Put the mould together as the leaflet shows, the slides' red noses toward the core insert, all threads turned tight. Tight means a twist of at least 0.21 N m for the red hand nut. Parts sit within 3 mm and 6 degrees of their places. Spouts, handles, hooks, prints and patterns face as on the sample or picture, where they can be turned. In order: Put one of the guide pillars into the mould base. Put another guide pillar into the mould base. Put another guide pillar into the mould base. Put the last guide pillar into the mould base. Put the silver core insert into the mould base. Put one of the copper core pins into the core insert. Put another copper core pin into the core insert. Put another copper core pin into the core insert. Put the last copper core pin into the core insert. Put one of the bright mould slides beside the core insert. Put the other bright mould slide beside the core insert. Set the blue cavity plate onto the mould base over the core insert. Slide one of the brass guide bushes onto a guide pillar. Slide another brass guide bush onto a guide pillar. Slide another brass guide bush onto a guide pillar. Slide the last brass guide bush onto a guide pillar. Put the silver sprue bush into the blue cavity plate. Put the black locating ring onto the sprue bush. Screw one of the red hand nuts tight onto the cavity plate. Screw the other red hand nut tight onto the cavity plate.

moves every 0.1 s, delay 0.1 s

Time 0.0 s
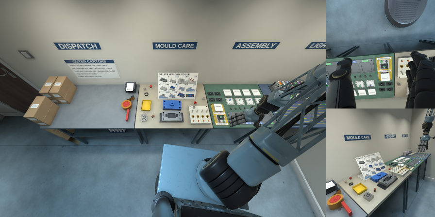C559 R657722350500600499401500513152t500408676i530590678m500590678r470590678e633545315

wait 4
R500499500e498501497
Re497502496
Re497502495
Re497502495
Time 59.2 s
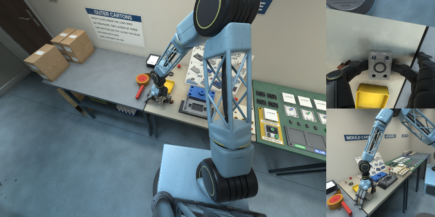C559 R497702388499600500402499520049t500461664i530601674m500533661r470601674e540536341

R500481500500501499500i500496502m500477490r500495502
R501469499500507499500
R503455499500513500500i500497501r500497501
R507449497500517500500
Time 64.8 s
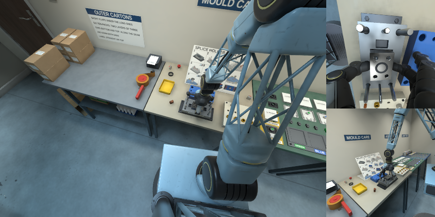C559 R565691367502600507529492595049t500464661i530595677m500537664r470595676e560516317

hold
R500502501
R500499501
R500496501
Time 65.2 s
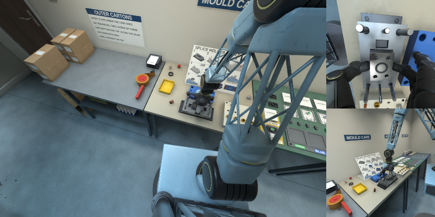C559 R565691367502600507529493595050t500463661i530595677m500536664r470595676e559516317

R500489500
R500482500
R500484500
hold
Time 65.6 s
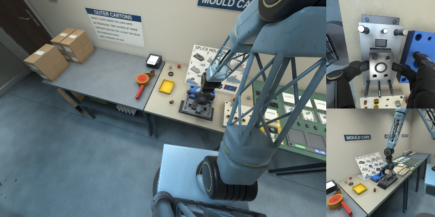C559 R565687368502600508529491595050t500462663i530595677m500535664r470595676e559513312

R500498500
hold
hold
hold
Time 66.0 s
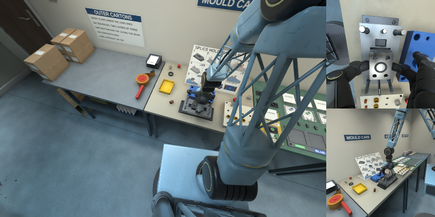C559 R565687367502600508529491595050t500462663i530595677m500535664r470595676e559513312

R500503500
R501508500
R501510500
R500507500
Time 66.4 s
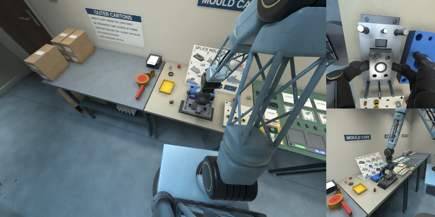C559 R565690367502600508529492595050t500462663i530595677m500535664r470595676e560515315

R500505499
R500506500500500499500
hold
hold
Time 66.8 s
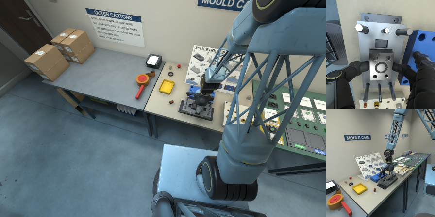C559 R565691368503600507529493595049t500463661i530595677m500536664r470595676e559516317

hold
R500500500
R500496500
R500489500
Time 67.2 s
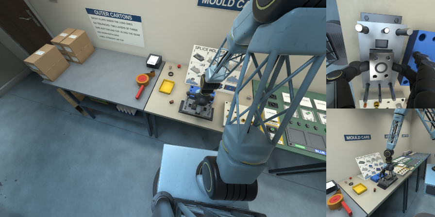C559 R565691367503600507529492595050t500463662i530595677m500536664r470595676e559516317

R500483500
R500484500
hold
hold
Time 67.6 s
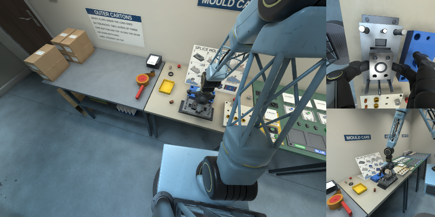C559 R565687368503600508529491595050t500462663i530595677m500535664r470595676e558513312

hold
R500502499500500501500
R500508499
R500509500
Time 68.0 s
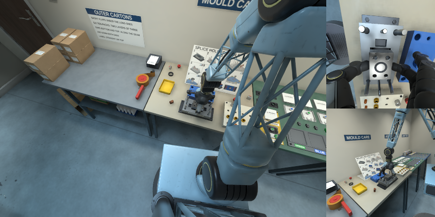C559 R565689367502600508529492595050t500462663i530595677m500535664r470595676e559515314

R500506500
R500503500
R500502500
R500502500
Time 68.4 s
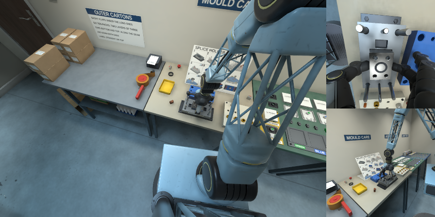C559 R565691368502600507529492595049t500463662i530595677m500536664r470595676e559516317

hold
hold
Rt500513496i500499500m500479492r500499501
Rt500509497m500485494
Rt500507499m500488495
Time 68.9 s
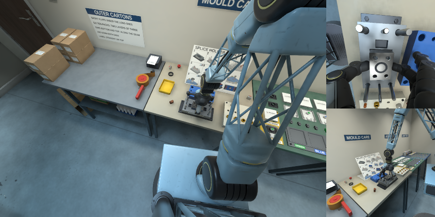C559 R565691368502600507529493595050t500463662i530594677m500536664r470595676e560516317

Rt500505500m500490496
Rt500503501m500491496
Rt500502501m500492496
Rt500501501m500493496r500500499
Ri500502499r500502499
R500504500t500502500m500495498
R500503500t500500501i500501500m500498500r500501500
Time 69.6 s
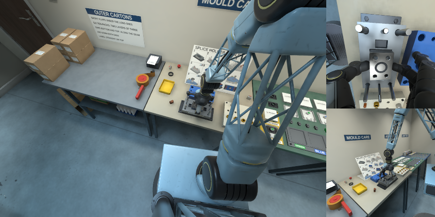C559 R565691368502600507529493595051t500462662i530595676m500537663r470595676e560516317

R500502500i500499501m500500501r500498501
R500501500t500499502m500500502r500498501
Rm500500502
R500500500t500498504i500499500m500500503
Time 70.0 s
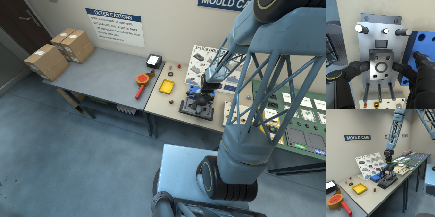C559 R565691368502600507529492595053t500462662i530594677m500539665r470594677e560516317

R500497500t500495507m500503506
R500484500t500495507m500503506
R500472499m500502503
R501476499t500498502i500511495r500510495
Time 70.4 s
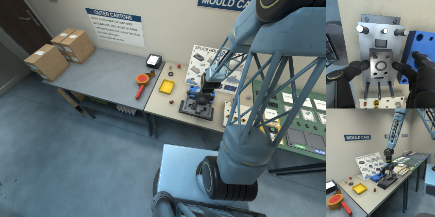C559 R565685368502600508529492595062t500457669i530594677m500542671r470594677e559512310

R501490499t500499500i500519490r500517491
R500500501i500524486r500521487
Ri500519487r500519487
Rt500500499i500512491r500514489
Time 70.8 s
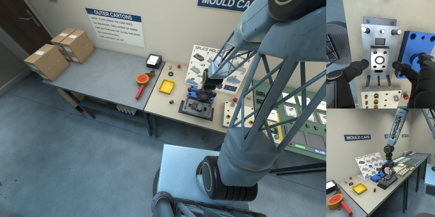C559 R565682368502600508529492595063t500456670i530614666m500542671r470612667e559511307

Rt500500499i500507494r500510492
R498501501t500503494i500505496m500496495r500506495
R494502502t500507489m500493490
R493504502t500510490m500490491
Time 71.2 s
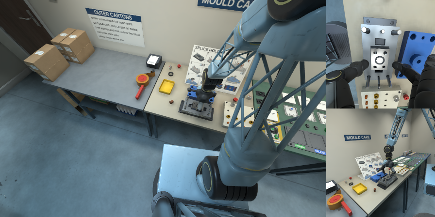C559 R564682368502600508529492595055t500459665i530624658m500538666r470624657e559511308

R495505501t500509493m500490494
R499506500t500506497m500489498
R500506500t500504499m500491499
R500508500t500503501
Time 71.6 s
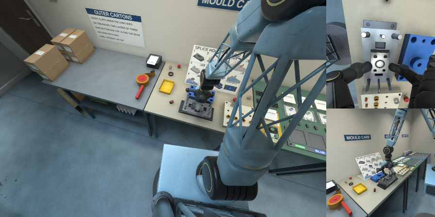C559 R563685368502600508529492595035t500468657i530625657m500527660r470625657e558513311

R500510500t500503501m500495500
R500511500t500504501
R500511500t500506501
R500510500
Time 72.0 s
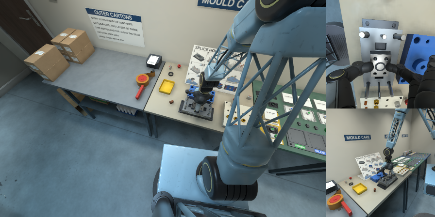C559 R563689368502600508529492595025t500473658i530625657m500521660r470625657e558515315

R500510500t500504500
R501499501t500499501i500499501m500498499r500499501
R501481502t500498501i500495504m500496498r500494505
R501474500t500499500i500493506r500493506
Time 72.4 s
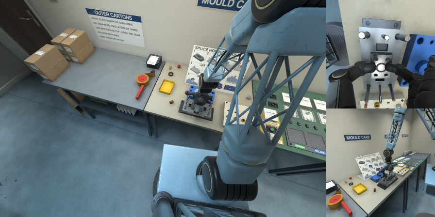C559 R563689368502600507529492595021t500476657i530624657m500520660r470624657e558514313

R500481499t500501500i500493506r500492506
Rt500502501i500504497m500503501r500504496
Rt500502501
hold
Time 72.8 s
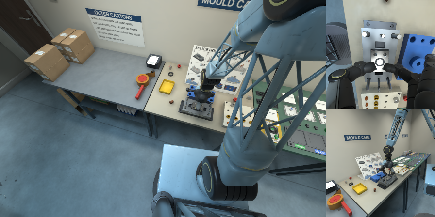C559 R563683368502600508529492595019t500476657i530621661m500518659r470620661e558512308

R504495497500499500500t500499500m500503501
R510487494500497500500
R520483487500494500500
R532486481499492500500
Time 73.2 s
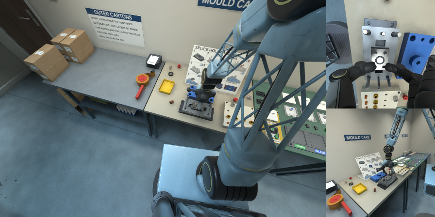C559 R565679367502600508526492596023t500476658i530624657m500522660r470624657e561509303

R540493477498490500500
R543499475498489500500e520496486
R543502474499488500500e518498490
R543503475499488500500e519499492
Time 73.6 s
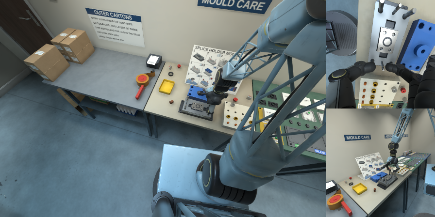C559 R584677356500600507509493599023t500475658i530624657m500522660r470624657e569507297

R544504475498488500500
R544506474498488500500
R543510474499488499500
R541516475499488499500
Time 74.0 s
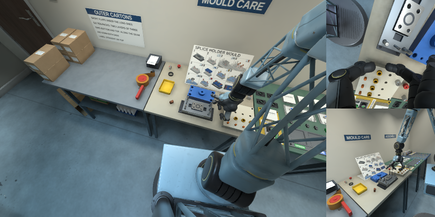C559 R602680345499600505492495600023t500475658i530624657m500522660r470624657e580508294

R536522478498489499500
R525527486498492499500
R513525493499495499500
R504515498
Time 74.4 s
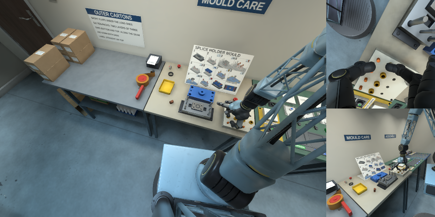C559 R612689339499600503480497598023t500475658i530624657m500522660r470624657e592513300

hold
hold
hold
hold
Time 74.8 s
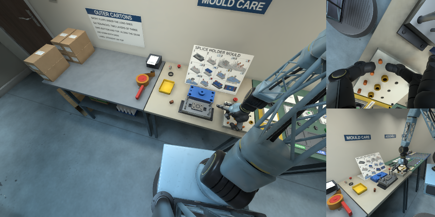C559 R613691338499600503479497598023t500475658i530624657m500522660r470624657e593514301

R500508500500499500500t500502500m500499500
R500516501t500505500m500496500
R500517501t500506500m500495500
R500511501m500495500
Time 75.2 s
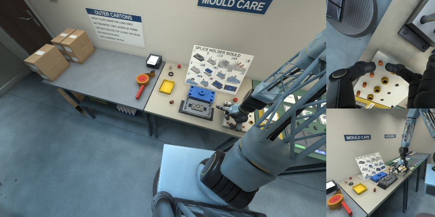C559 R613695339499600503478497597019t500478658i530624657m500520660r470624657e596517305

R500504500t500503500m500495500
Rt500503500m500495500
R500501500m500495500
Rt500499500m500499499
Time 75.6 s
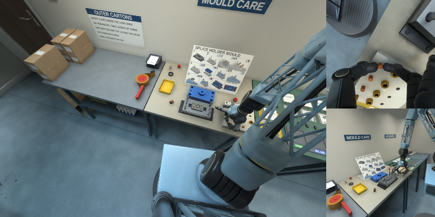C559 R613697339499600503478497597010t500482658i530624657m500515660r470624657e596517307

R500498500t500500499i500498501m500496497r500499502
R500495500t500502498i500494505m500493496r500496504
R500487500t500504498i500493506m500492496r500493506
R500480500t500505498i500492506r500493506
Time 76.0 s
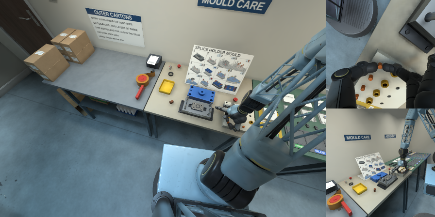C559 R613696339499600503478497597009t500481657i530621660m500513659r470622659e595516304

R498470502i500492506m500493497r500492506
R495463507t500505498i500492506r500492506
R487462518t500505498i500492505r500492506
R480467528i500492505m500492497r500492505
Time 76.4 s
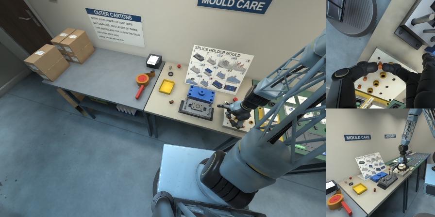C559 R610681342499600503478497597008t500482657i530610668m500513659r470612667e585509294

R474480536t500505498i500492505r500492505
R470490540i500492505r500492505
R466498540i500492504m500492496r500492505
R462499537
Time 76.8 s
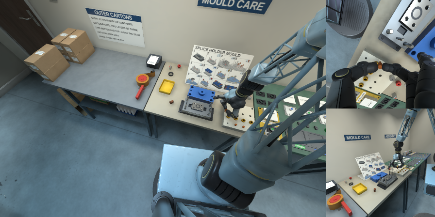C559 R600675356500600503478497598008t500482657i530602673m500513660r470604672e577508297

R457500531
R454500525i500497501r500499500
R451500519
R450502515
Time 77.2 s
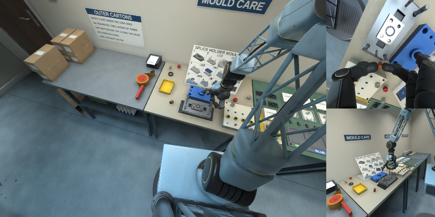C559 R582675368500600502478498598008t500482657i530596676m500513660r470599675e570510303

R450507512r500498501
R454514510
R466522507
R481525504
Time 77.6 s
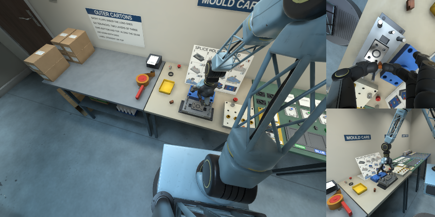C559 R563679373500600503478497598008t500482657i530595676m500513660r470597675e563513311

R493517501
hold
hold
R501500500
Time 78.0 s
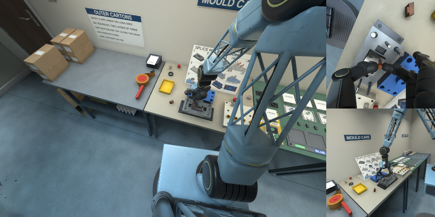C559 R559685373500600503478497597008t500482657i530595676m500513660r470597676e562515315

hold
hold
R501503501498500499500
R502506502497500499500
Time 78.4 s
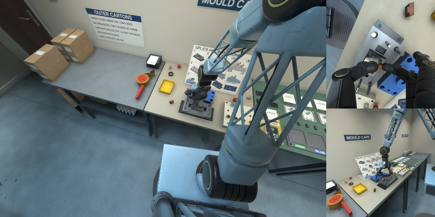C559 R560685373500600503478497597008t500482657i530595676m500513660r470597676e562515316

R502509502497500499500
R501508501
R500506500
R499504500
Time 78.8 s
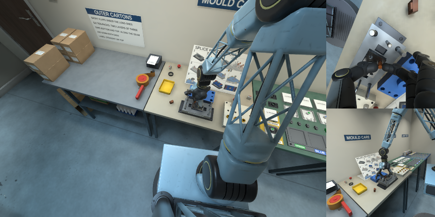C559 R560688374501600499478501598007t500482657i530595676m500513660r470597676e562517319

R500503500
hold
hold
Rt500502499m500496498
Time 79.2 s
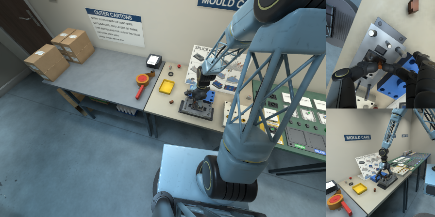C559 R560688374501600500478501598007t500482657i530595676m500513660r470597676e562518319

R500500499t500500501m500499500
R500499499t500499500m500501500
R500496500t500499500
R500489500t500499500
R500482500t500498499m500500499
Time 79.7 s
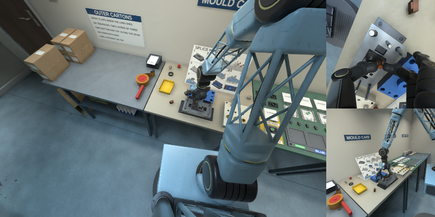C559 R560686374501600499478501598010t500481657i530595676m500515660r470597676e562516317

R500486500t500497500i500505497m500504500r500505497
R500494500i500516491m500505500r500516491
Rt500499501i500520488r500517490
R500500500i500519488r500516489
